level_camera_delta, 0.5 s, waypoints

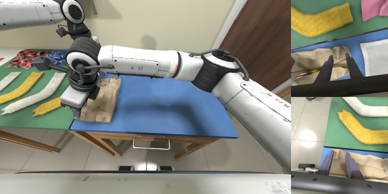R -260 338 209, -51 86 2, 9 3 100, 39. L -229 332 395, 0 100 0, 11 0 99, 41. Base. Head 0 52. Camera 1181, 0 78 62, 100 0 0

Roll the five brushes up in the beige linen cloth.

R494524497497505498493 L505533495500512500492 B500500500 E501500
